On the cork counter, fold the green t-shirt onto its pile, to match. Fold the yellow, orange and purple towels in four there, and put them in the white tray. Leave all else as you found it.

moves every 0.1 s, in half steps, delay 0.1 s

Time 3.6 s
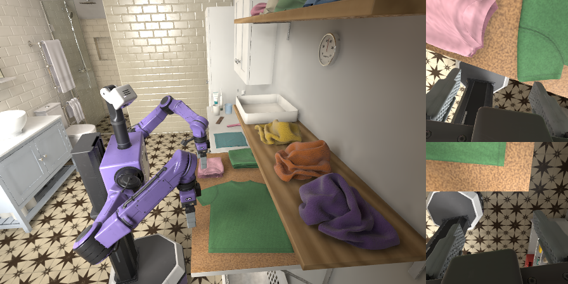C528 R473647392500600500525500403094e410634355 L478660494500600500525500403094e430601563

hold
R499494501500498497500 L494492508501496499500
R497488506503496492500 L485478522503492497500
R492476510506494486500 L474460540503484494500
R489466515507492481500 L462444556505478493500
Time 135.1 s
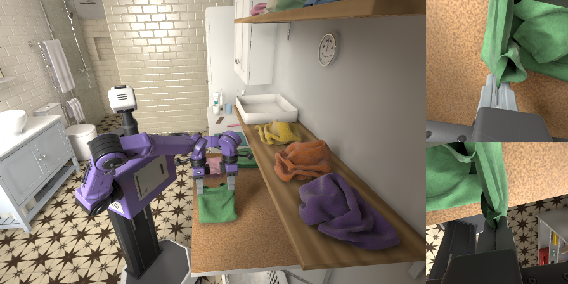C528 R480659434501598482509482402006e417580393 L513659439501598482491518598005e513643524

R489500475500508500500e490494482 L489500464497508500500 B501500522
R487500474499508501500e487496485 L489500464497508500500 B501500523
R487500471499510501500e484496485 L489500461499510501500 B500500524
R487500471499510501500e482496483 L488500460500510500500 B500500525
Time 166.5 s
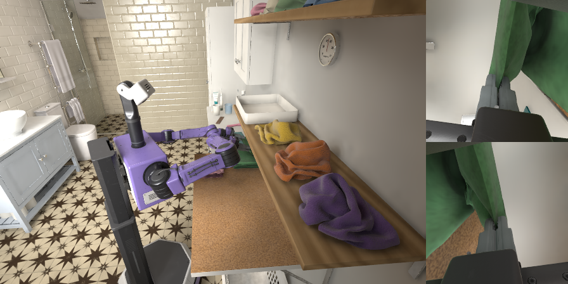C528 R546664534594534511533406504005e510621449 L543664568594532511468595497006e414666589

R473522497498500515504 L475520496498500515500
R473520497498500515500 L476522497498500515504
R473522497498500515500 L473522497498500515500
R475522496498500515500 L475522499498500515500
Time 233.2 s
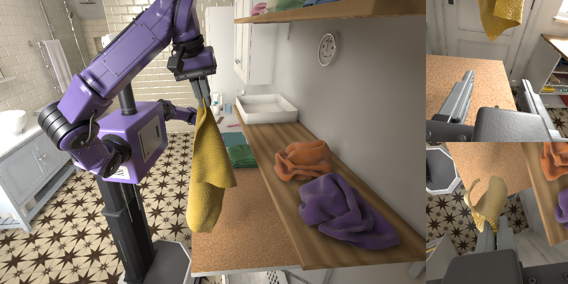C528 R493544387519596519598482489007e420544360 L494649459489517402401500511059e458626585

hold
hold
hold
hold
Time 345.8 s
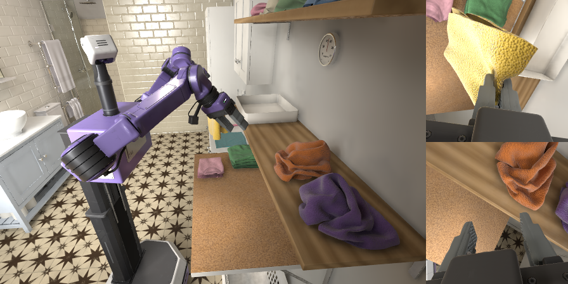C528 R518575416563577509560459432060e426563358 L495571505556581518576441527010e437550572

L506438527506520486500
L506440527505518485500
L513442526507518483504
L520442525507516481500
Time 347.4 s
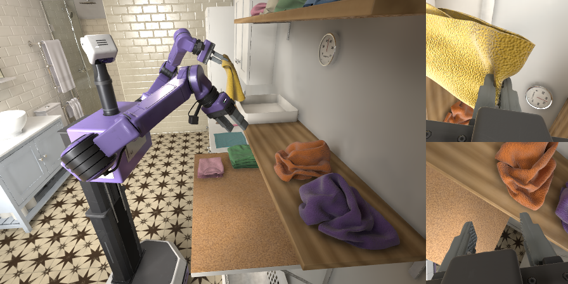C528 R518575417563577509560459432060e426563357 L514538521588547505547412502010e431555581

hold
hold
hold
hold
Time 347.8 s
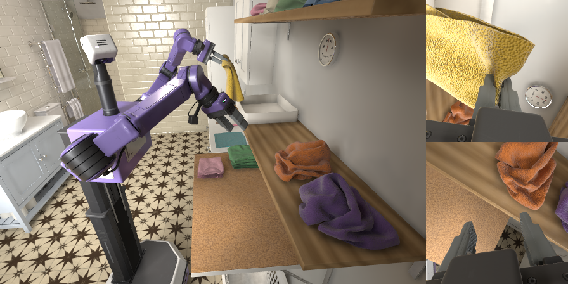C528 R518575417563577509560459432060e426563358 L513538521588547505547412502010e431555581

hold
hold
hold
hold
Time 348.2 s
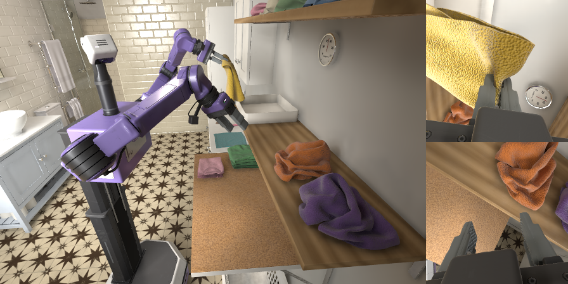C528 R518575417563577509560459432060e426563358 L513538521588547505547412502010e431555581

hold
hold
hold
hold
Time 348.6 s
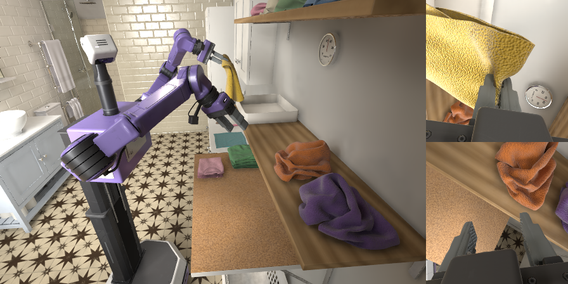C528 R518575417563577509560459432060e426563358 L514538521588547505547412502010e431555581

hold
hold
hold
hold
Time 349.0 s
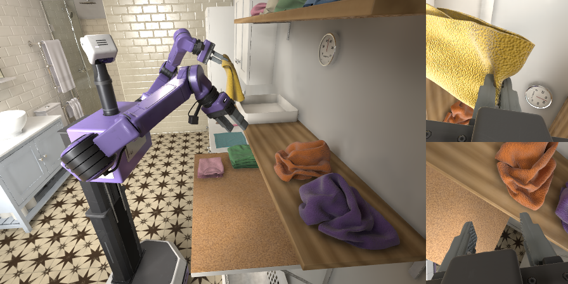C528 R518575417563577509560459432060e426563358 L513538521588547505547412502010e431555581

hold
hold
hold
hold
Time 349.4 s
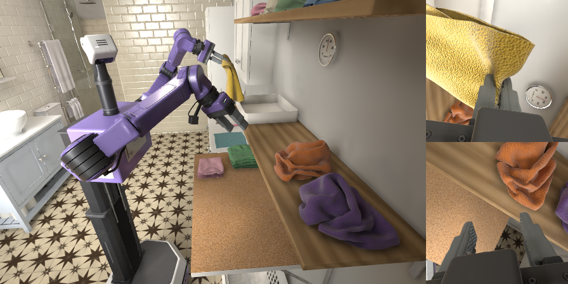C528 R518575417563577509560459432060e426563358 L514538521588547505547412502010e431555581

hold
hold
hold
hold
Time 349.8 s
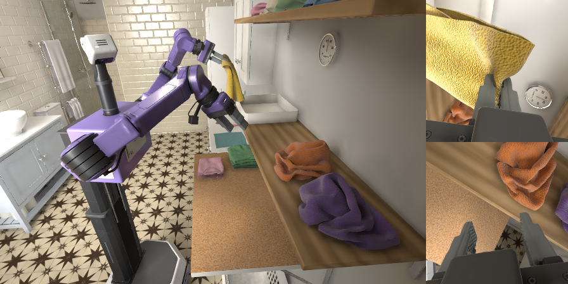C528 R518575417563577509560459432060e426563358 L514538521588547505547412502010e431555581

hold
hold
R497498497506494500534
R495496494511488501500
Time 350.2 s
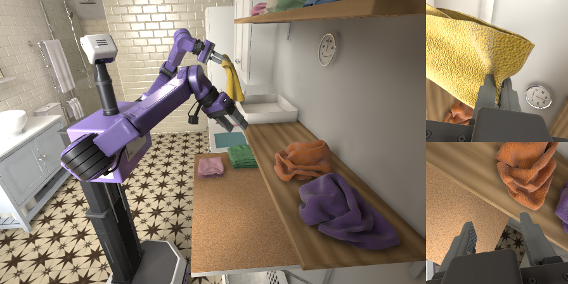C528 R518575417563577510560459432066e426563357 L514538521588547505547412502010e431555581

R492494491518482502500
R489492488521476503500
R489492485525474504500
R488492484525472504500
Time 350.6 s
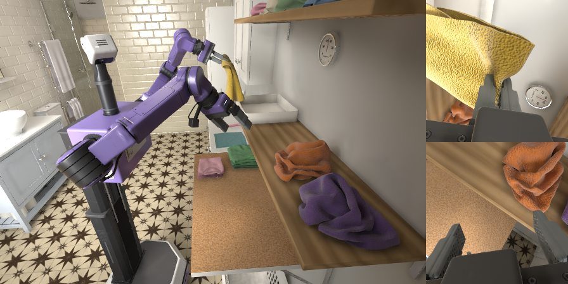C528 R516574415560576525569467435094e424568353 L513538521588547505547412502010e431555581

R488490487525474504500
R488490487525474504500
R488488487525474504500
R487490485525472504500
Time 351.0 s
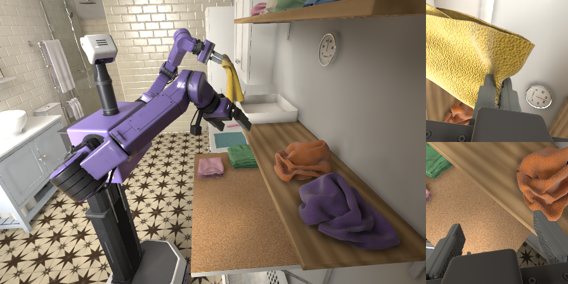C528 R514572413552572546579478443094e422573349 L514538521588547505547412502010e431555581

R487490485525472504500
R485490484525472504500
R485488484525472504500
R485488484525472504500e509526498
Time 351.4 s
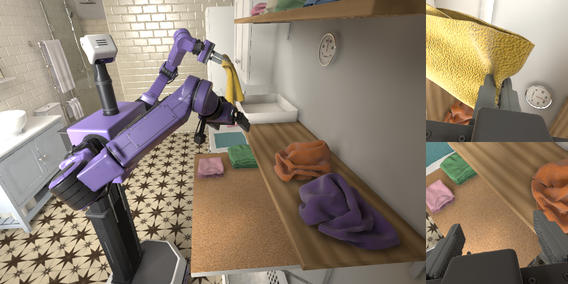C528 R512571410541564565589488455094e421577348 L513538521588547505547412502010e431555581

R485488486525474504500
R487490485525474504500
R488490487521478505500
R489492488517482504500
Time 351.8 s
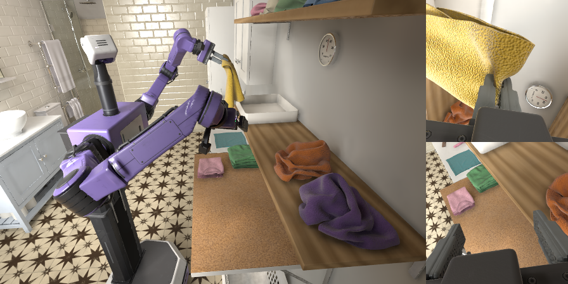C528 R509568407528554579595497469094e423581348 L514538521588547505547412502010e431555581

R492494494510488502500
hold
hold
hold
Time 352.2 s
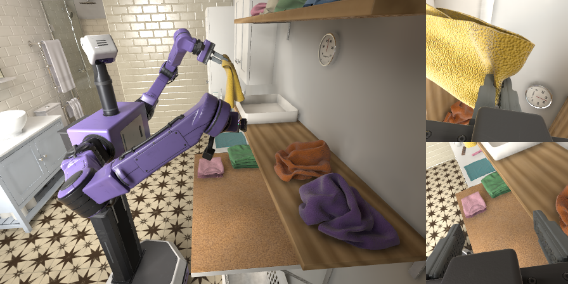C528 R508568406521549584597500476094e424581348 L513538521588547505547412502010e431555581

L515500502500498497500
L535500503500498494500
L561502505500500492500
L576502507501500489500
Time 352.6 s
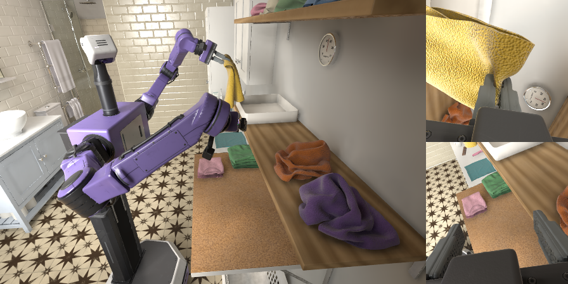C528 R508567406521550584597500476094e424581348 L517538521588546506546411503010e432555581

L586502509501500486500
L586502509501500486500
R500500500 L586502509501500486500
L585502507501500486500
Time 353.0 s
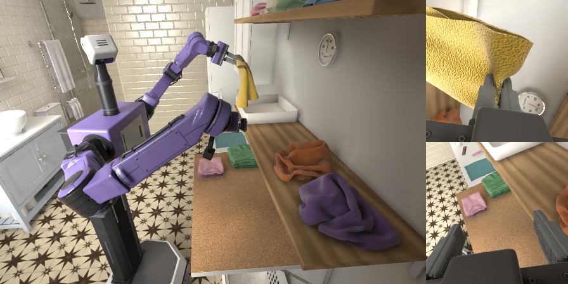C528 R508568406521550584597500476094e424581348 L532539523591540506540409502010e437557578

L585506507499500487500
L583510506499500487500
L583520506499500490500
L580526506500500492500
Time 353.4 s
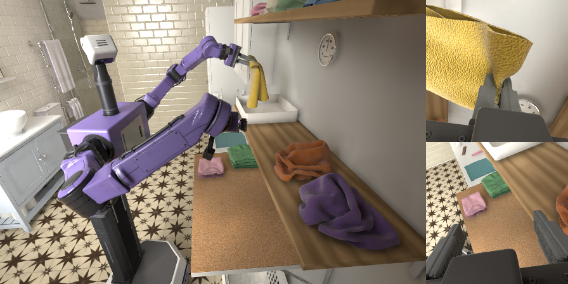C528 R508568406521550584597500476094e424581348 L547540524594535507534406503010e443558575

L579532507
L578532506500500494500e538524477
L578534506500500494500
L578534503
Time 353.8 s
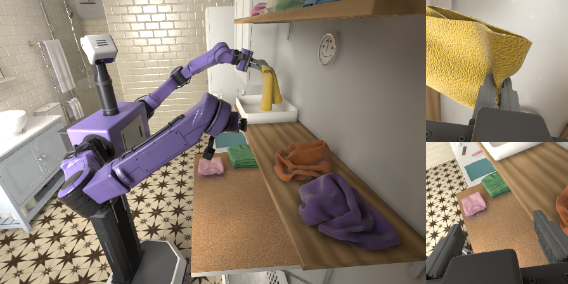C528 R508568406521550584597500476094e424581348 L563547525594532507532405503010e451562569

L576538504
L576538504
L576538504
L575532505
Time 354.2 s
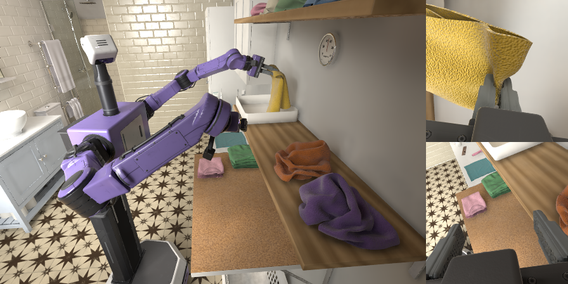C528 R508568406521550584597500476094e424581348 L575553526595532507531405503010e456565564

L565526503
L551518503
L531508502
hold
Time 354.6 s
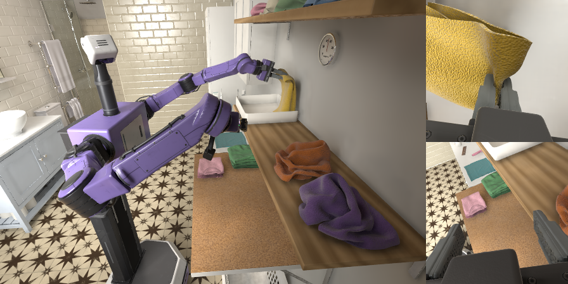C528 R509568406521550584597500476094e424581348 L587558527595531507531405502010e462568555

L501498501500500497500
hold
hold
hold
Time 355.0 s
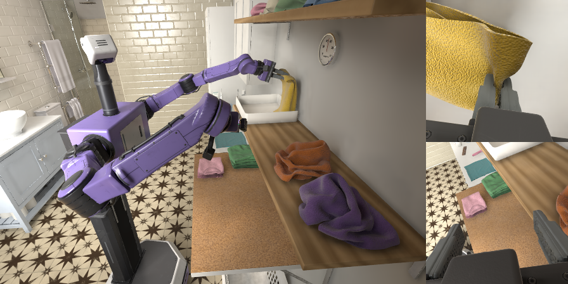C528 R508568406521550584597500476094e424581348 L587558527595531507530405502010e463568554

hold
hold
hold
hold
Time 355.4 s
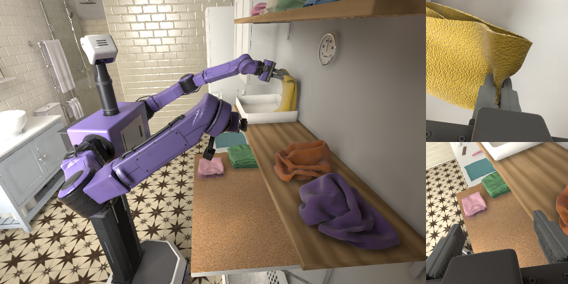C528 R508568406521550584597500476094e424581348 L588558527595531507531405502010e463568554

hold
hold
hold
hold
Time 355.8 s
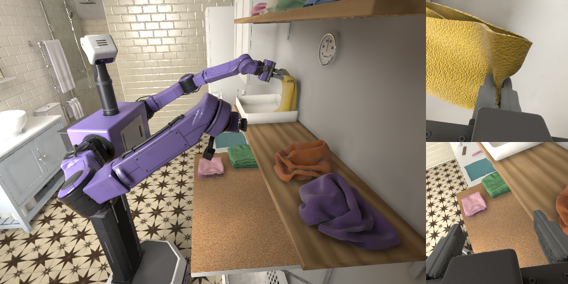C528 R508568406521550584597500476094e424581348 L588558527595531507531405502010e463568554

hold
L504486499
L508476500501502499500
L511468501500502497500
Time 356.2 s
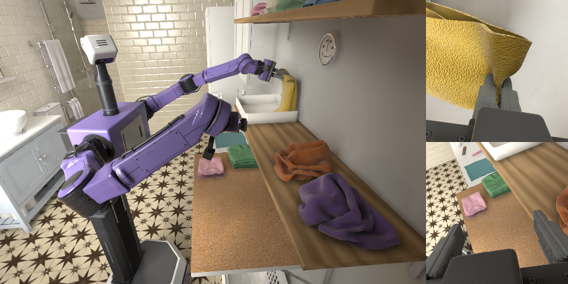C528 R508568406521550584597500476094e424581348 L588557527595531507531405502010e463568554

L510470499500502494500
L506480500
hold
L501496501
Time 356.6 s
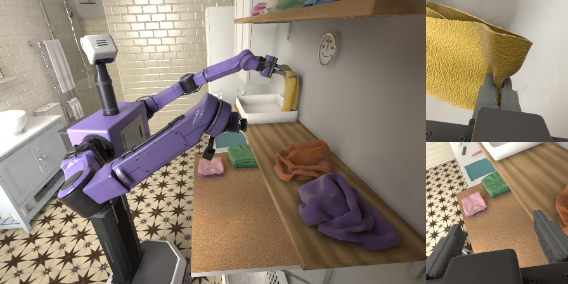C528 R508568406521550584597500476094e424581348 L590552527596529506529404502010e464567550

hold
L500498500
hold
hold
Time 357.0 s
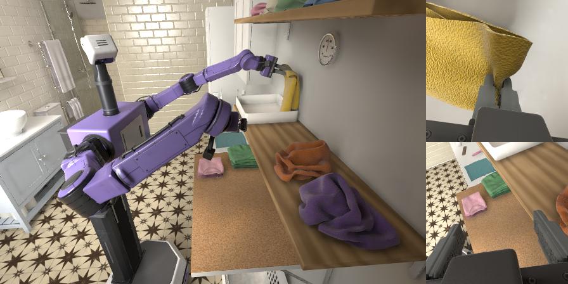C528 R508568406521550584597500476094e424581348 L590552527596529506529404502010e464567550

hold
hold
hold
L500498500
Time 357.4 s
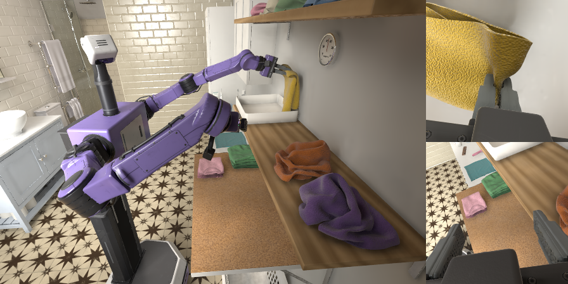C528 R508568406521550584597500476094e424581348 L590552527596529506529404502010e464567550

hold
L500496500
hold
hold
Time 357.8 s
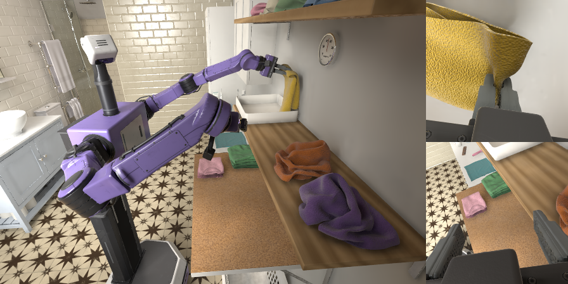C528 R508568406521550584597500476094e424581348 L590552527596529506529404502010e464567550

hold
hold
hold
L499502501
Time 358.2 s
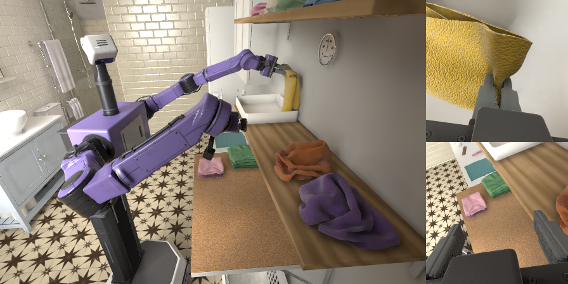C528 R508568406521550584597500476094e424581348 L590552527596529506529404502010e464567550

L494508500500500500500
L489518499500498503500
L477530499500498506500
L470538500500500508500
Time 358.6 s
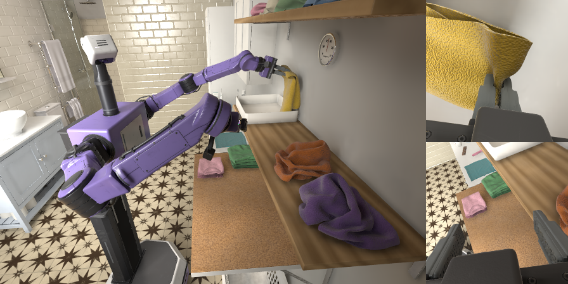C528 R508568406521550584597500476094e424581348 L589554527595530506530405502010e463567551

L463544498499500511500
L462544499499500514500
L460542498498500515500
L459542496499500517500
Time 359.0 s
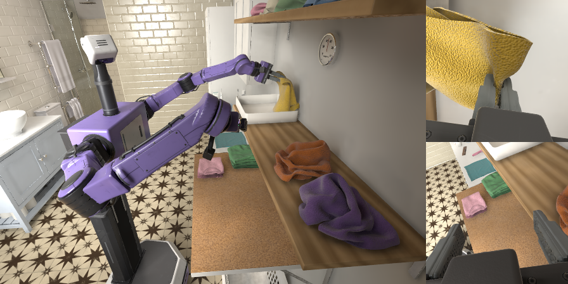C528 R508568406521550584597500476094e424581348 L582562527593536506536407503010e461568558

L459544496499500520500
L459544496499500520500
L459542496499500523500
L459540499499500523500
